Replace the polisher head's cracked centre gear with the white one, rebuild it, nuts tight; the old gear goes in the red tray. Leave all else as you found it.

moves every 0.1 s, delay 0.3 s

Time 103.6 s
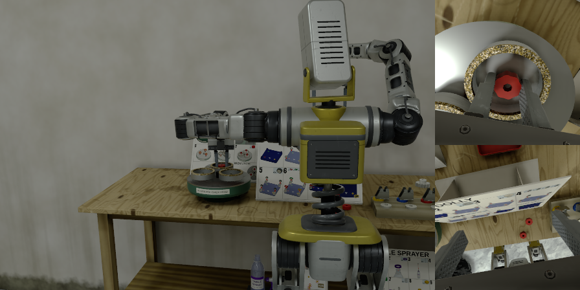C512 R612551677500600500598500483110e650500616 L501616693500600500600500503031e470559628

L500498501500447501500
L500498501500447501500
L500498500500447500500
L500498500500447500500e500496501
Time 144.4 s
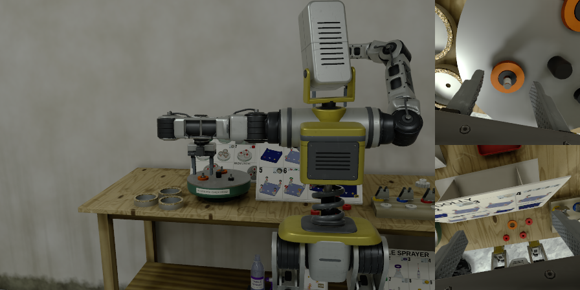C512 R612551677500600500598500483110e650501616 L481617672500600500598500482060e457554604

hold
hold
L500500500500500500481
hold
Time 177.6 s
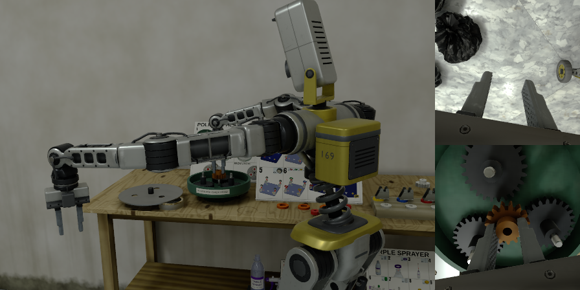C512 R498615677500600500597500476027e565545656 L393613526500600500592500540040e462554505

R532459512500502500500
R532459512
R532459512499502499500
R532460512
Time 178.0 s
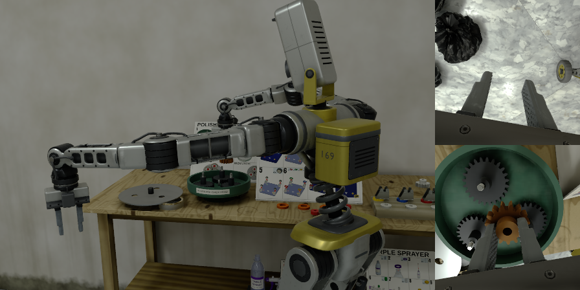C512 R508599680499600501597501475027e577532662 L393613526500600500592500540040e462554505

R532460512
R533461512500501500500
R534465513500502500500e530482499
R538474514500502499500
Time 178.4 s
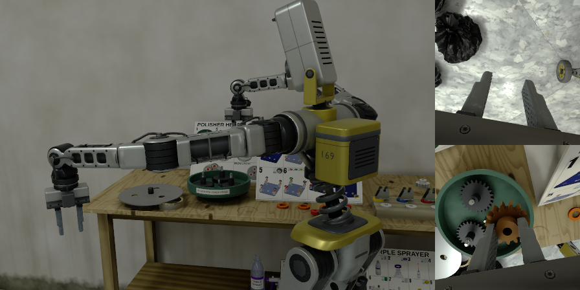C512 R522581685500600500596500472027e591521666 L393613526500600500592500540040e462554505

R543484516500502499500
R547493518
R549498518500501500500
R549500519500502500500
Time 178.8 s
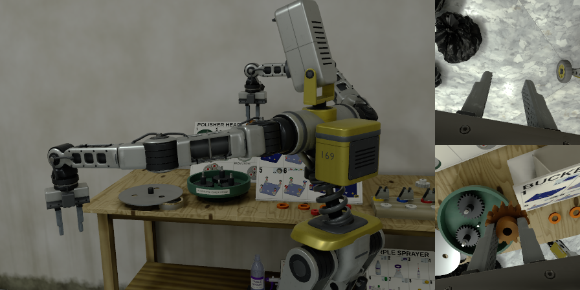C512 R537566691500600500595500470027e605514666 L393613526500600500592500540040e462554505

R549501519e539504500
R548505518499502499500e537506498
R546510517e534510498
R542520516500501500500e533517500
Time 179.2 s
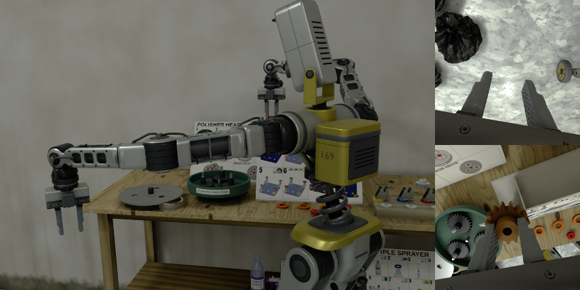C512 R558564699499600501595501468027e624515668 L393613527500600500592500540040e462554505

R539528515500501500500e531525502
R537533514500502499500e529527501
R536535514e527529500
R535536514500501500500e525528498
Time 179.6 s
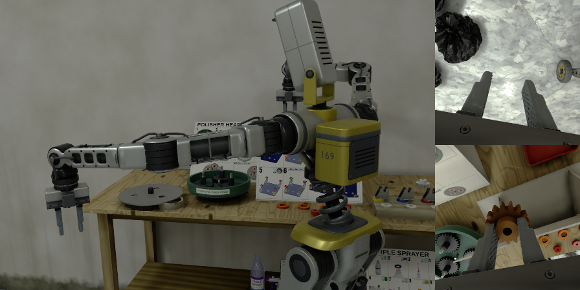C512 R579569706499600500594501466027e640520668 L393613526500600500592500540040e462554505

R536537514500502500500
R535537513
R534538513500502500500e518523495
R532540512
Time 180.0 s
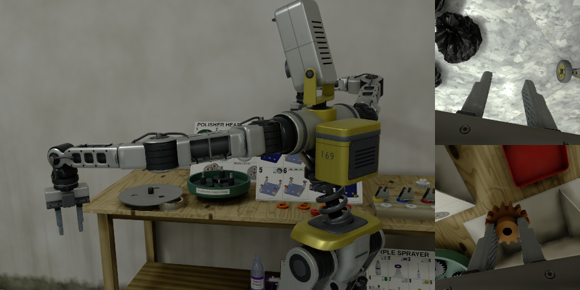C512 R595585712500600500593500464027e652532668 L393613527500600500592500540040e462554505

R530541511501501500500
R528542511501501500500
R525541510500502500500
R518534507
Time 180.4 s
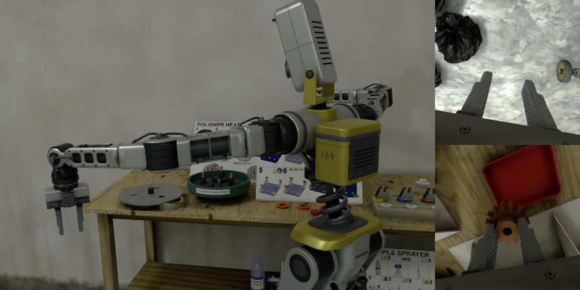C512 R608599717500600499592500461027e660542665 L393613527500600500592500540040e462554505

R512525504
R506513502
hold
hold
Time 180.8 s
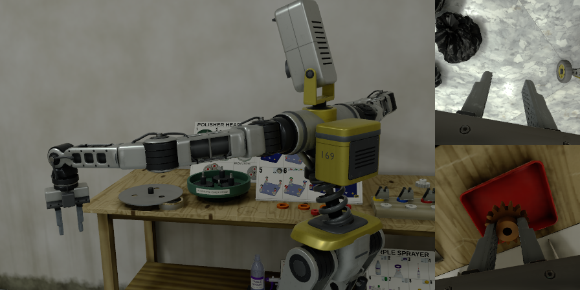C512 R620619721500600500591500460027e662547664 L393613527500600500592500540040e462554505

R499506500
R499514500
R500522500
R500526500
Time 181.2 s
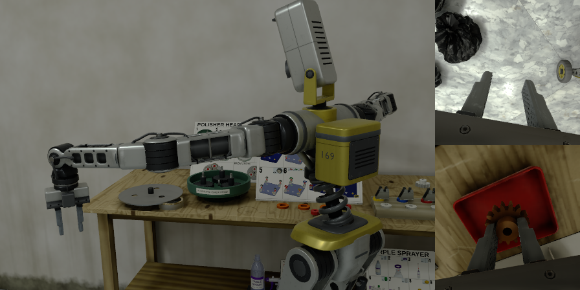C512 R622622722500600500591500460027e662548664 L393613526500600500592500540040e462554505

R500524501
R500520500
R500514500
R500507500
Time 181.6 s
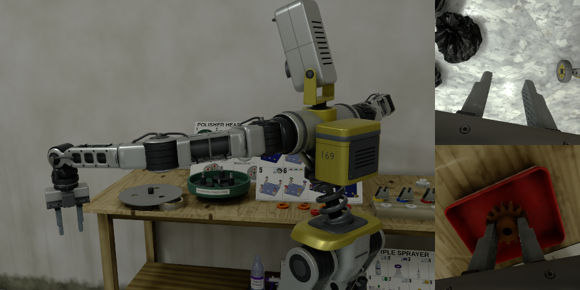C512 R622631722500600500591500459027e660550666 L393613526500600500592500540040e462554505

R500502500
R500501500
hold
hold
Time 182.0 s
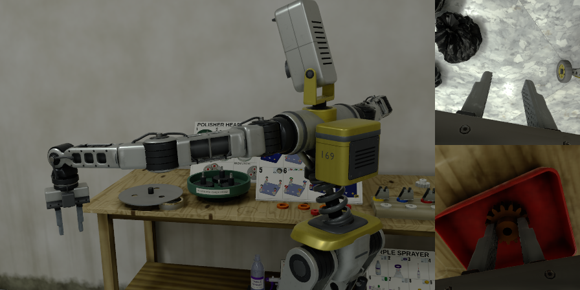C512 R622637722500600500591500459027e658552667 L393613527500600500592500540040e462554505

R500500500500500500518
hold
hold
hold
hold
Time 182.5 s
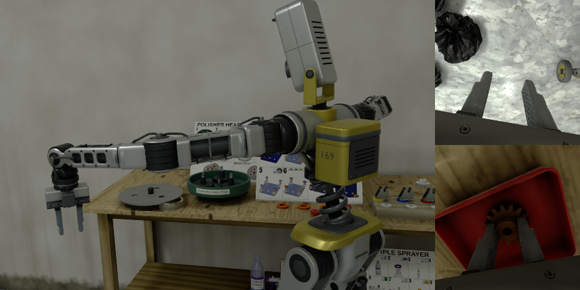C512 R622638722500600500591500459041e658552667 L393613527500600500592500540040e462554505

hold
R500493500
R500484500
R501476500
R505473499500501500500
R515477496500504500500
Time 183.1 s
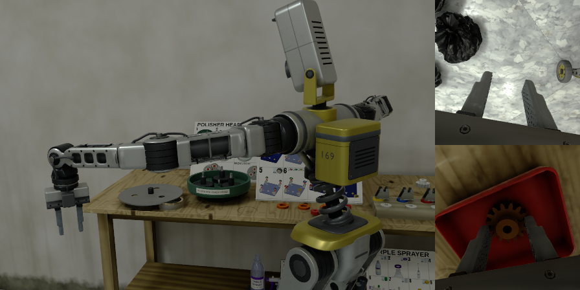C512 R622635722500600500591500459045e659551667 L393613527500600500592500540040e462554505

R527484492500506500500
R539492488500508500500
R547498485500511500500
R550502484499512500500
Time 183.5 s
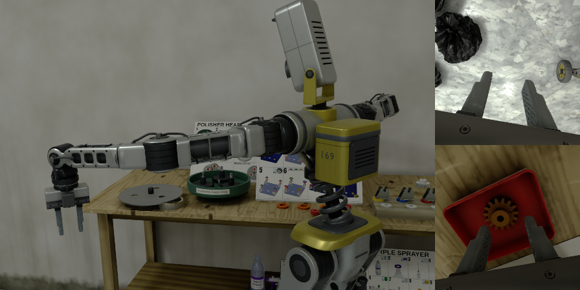C512 R625626721500600500590500457045e664550663 L393613527500600500592500540040e462554505

R551502484499511500500
R551501485500511499500
R551501485500511499500
R551502484500511500500e516513471
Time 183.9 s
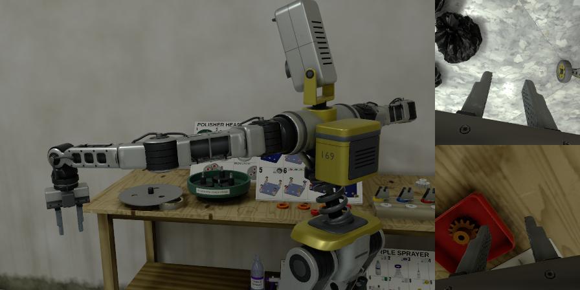C512 R644624715499600500583501444045e676554651 L393613526500600500592500540040e462554505

R551502484500511500500e513514473
R550502484499511500500e510510476
R551501484500511499500e508507480
R551502484500512499500e507505480
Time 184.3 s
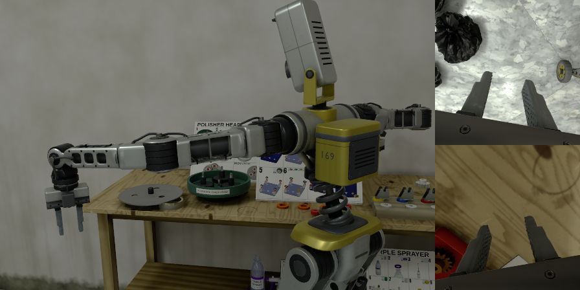C512 R669625706499600500571501429045e685559638 L393613526500600500592500540040e462554505

R551501485500512500500e505504485
R551501485500511500500e504502489
R550502485500511499500e502503491
R547504485500511499500
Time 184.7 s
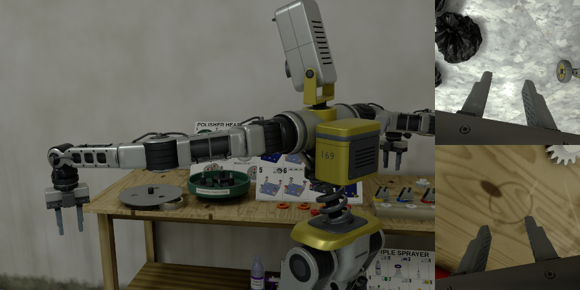C512 R691625699500600500557500418045e688563628 L393613526500600500592500540040e462554505

R542506487500510500500
R531509491499508500500
R519510495500506499500
R508506498
